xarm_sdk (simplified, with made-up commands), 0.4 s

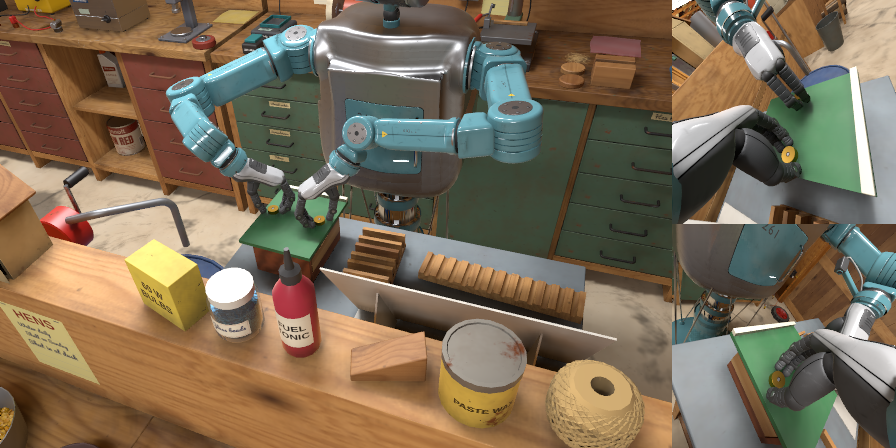R 436 -165 120, 0 1 -100, -42 91 1, 28, tips 15 25 124, 24 68 125, 7 68 125. L 437 -48 118, 0 1 -100, -63 77 1, 26, tips 16 -26 124, 24 -67 125, 6 -68 125. Base. Camera 1220 353 835, -69 -32 -64, -37 93 -6
right.set_servo_cartesian([435.7, -165.3, 119.8, 179.5, 0.1, -155.3])
right.set_gripper_position(244)
right.move_thumb(15.1, 25.2, 124.2)
right.move_index(23.6, 67.8, 125.3)
right.move_middle(6.6, 67.7, 125.1)
left.set_servo_cartesian([437.3, -48.1, 118.2, 179.3, 0.2, -140.8])
left.set_gripper_position(232)
left.move_thumb(15.7, -26.2, 124.2)
left.move_index(24.1, -67.1, 124.8)
left.move_middle(6.1, -67.7, 124.9)
base.move(0.0, 0.0, 0.0)

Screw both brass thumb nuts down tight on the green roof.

right.set_servo_cartesian([435.2, -165.4, 119.4, 180.2, 0.1, -125.1])
right.set_gripper_position(160)
right.move_thumb(15.1, 30.2, 124.2)
right.move_index(23.6, 62.7, 125.3)
right.move_middle(6.6, 62.7, 125.1)
left.set_servo_cartesian([438.6, -49.0, 119.5, 180.2, 0.0, -109.9])
left.set_gripper_position(174)
left.move_thumb(15.4, -29.4, 124.1)
left.move_index(24.0, -64.7, 124.8)
left.move_middle(6.1, -64.5, 124.9)
